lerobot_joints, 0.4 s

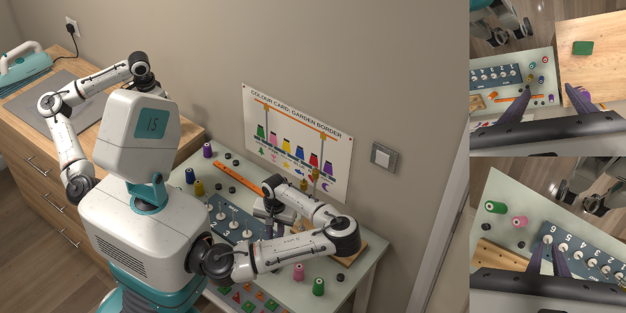R joints 107 51 -115 125 93 -75 58, 367 -206 105, 0 0 -100, -21 98 0, 22. L joints 125 58 -100 100 109 -103 34, 442 310 326, 8 -1 -100, 14 99 0, 90. Torso joints 364. Base. Camera -547 -761 1554, 57 43 -70, 56 -83 -6
{"right_j1.pos": 107.5, "right_j2.pos": 51.3, "right_j3.pos": -115.1, "right_j4.pos": 124.5, "right_j5.pos": 92.5, "right_j6.pos": -74.6, "right_j7.pos": 58.1, "right_grip.pos": 17, "left_j1.pos": 125.4, "left_j2.pos": 58.1, "left_j3.pos": -99.9, "left_j4.pos": 99.5, "left_j5.pos": 109.1, "left_j6.pos": -102.7, "left_j7.pos": 34.4, "left_grip.pos": 70, "t1.pos": 363.6, "forward.pos": 0.0, "left.pos": 0.0, "turn_left.pos": 0.0}

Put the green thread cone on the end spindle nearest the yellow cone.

{"right_j1.pos": 111.6, "right_j2.pos": 61.6, "right_j3.pos": -113.6, "right_j4.pos": 128.6, "right_j5.pos": 93.6, "right_j6.pos": -79.1, "right_j7.pos": 52.3, "right_grip.pos": 45, "left_j1.pos": 125.4, "left_j2.pos": 58.0, "left_j3.pos": -99.9, "left_j4.pos": 99.5, "left_j5.pos": 109.1, "left_j6.pos": -102.7, "left_j7.pos": 34.4, "left_grip.pos": 70, "t1.pos": 363.5, "forward.pos": 0.0, "left.pos": 0.0, "turn_left.pos": 0.0}
